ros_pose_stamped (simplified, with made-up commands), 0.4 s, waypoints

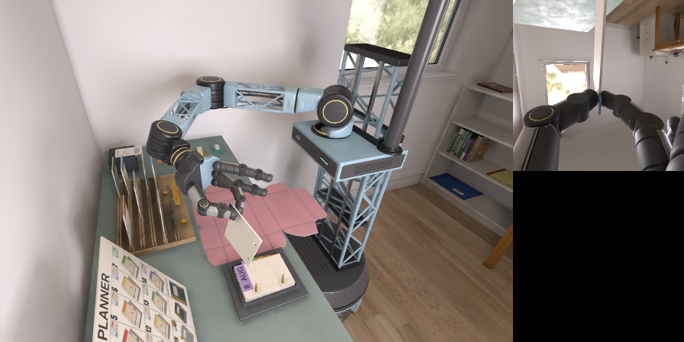R 593 395 291, -44 85 -28, -90 -43 8, 0, tips 0 -12 175, 30 112 167, 0 8 177, -30 112 167. Base. Camera 728 865 717, -31 -78 -55, -94 35 3
pose: {position: {x: 0.5932, y: 0.3947, z: 0.2910}, orientation: {x: -0.666, y: 0.445, z: 0.523, w: 0.291}}
gripper: {position: 0.0000}
thumb: {thumb_x: 0.0000, thumb_y: -0.0116, thumb_z: 0.1753}
index: {index_x: 0.0303, index_y: 0.1120, index_z: 0.1670}
middle: {middle_x: 0.0000, middle_y: 0.0082, middle_z: 0.1773}
ring: {ring_x: -0.0303, ring_y: 0.1116, ring_z: 0.1672}
base: {forward: 0.0000, left: 0.0000, turn_left: 0.000}

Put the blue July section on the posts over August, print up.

pose: {position: {x: 0.5921, y: 0.3900, z: 0.2650}, orientation: {x: -0.577, y: 0.524, z: 0.576, w: 0.247}}
thumb: {thumb_x: 0.0000, thumb_y: 0.0069, thumb_z: 0.1656}
index: {index_x: 0.0303, index_y: 0.0985, index_z: 0.1747}
middle: {middle_x: 0.0000, middle_y: -0.0210, middle_z: 0.1606}
ring: {ring_x: -0.0303, ring_y: 0.0987, ring_z: 0.1746}
